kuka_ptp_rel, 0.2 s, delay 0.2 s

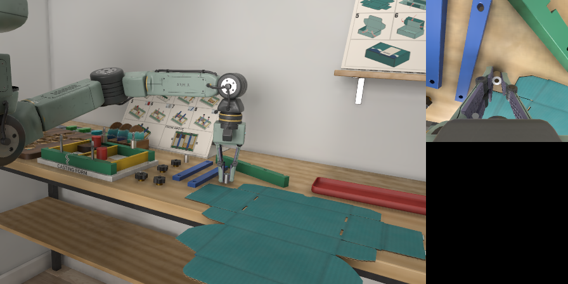R joints -3 106 89 85 -106 -92 -102, 657 -368 874, 0 0 -100, 34 -94 0, 15. Torso joints 577. Base. Camera -202 -747 1173, 87 44 -22, 46 -89 6

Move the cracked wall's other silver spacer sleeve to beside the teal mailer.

GRIP(36.9)
